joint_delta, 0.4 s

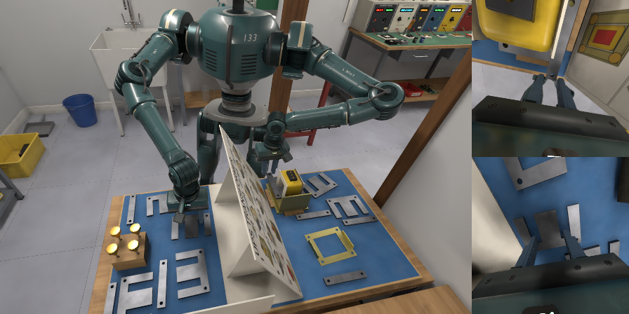R joints 87 1 -123 58 -74 61 32, 531 -19 39, -1 0 -100, 37 -93 0, 50. L joints 80 54 -116 135 -121 71 112, 271 188 56, 0 0 -100, 41 -91 0, 27. Torso joints 491. Base. Camera 935 188 693, -74 -14 -66, -22 98 4

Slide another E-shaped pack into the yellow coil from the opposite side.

R480491496477496493492478 L490528491516481496493499 B500500500
